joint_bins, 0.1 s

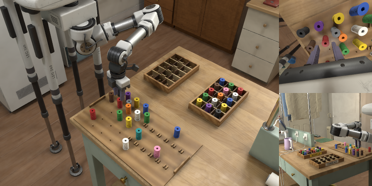R joints -64 104 78 140 71 87 19, 533 -49 986, -1 0 -100, 99 -11 -1, 38. Torso joints 641. Base. Camera 1236 -663 1874, -50 53 -69, 73 69 1

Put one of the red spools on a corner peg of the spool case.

127 126 132 130 132 126 129 88 128 128 128 128
